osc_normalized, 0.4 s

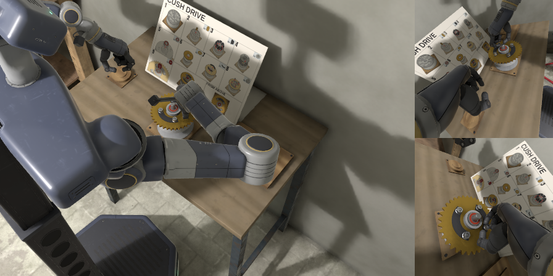R 430 -8 100, 0 1 -100, 61 79 0, 7, tips 17 31 107, 18 63 108, 6 43 74, -10 40 66, -21 39 60. L 358 225 153, -16 -20 -97, -79 61 0, 7, tips 17 -32 106, 18 -63 107, 7 -43 74, -10 -40 66, -22 -39 59. Base. Camera -115 -685 1226, 39 40 -83, 72 -70 0

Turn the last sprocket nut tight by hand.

[0.109, 0.093, -0.004, 0.000, 0.000, 0.000, 0.87, 0.000, 0.000, 0.000, 0.000, 0.000, 0.000, 0.000, 0.000, 0.000, 0.000, 0.000, 0.000, 0.000, 0.000, 0.000, 0.010, -0.002, -0.003, 0.000, 0.000, 0.000, 0.86, 0.000, 0.000, 0.000, 0.000, 0.000, 0.000, 0.000, 0.000, 0.000, 0.000, 0.000, 0.000, 0.000, 0.000, 0.000, -0.001, 0.002, -0.001]
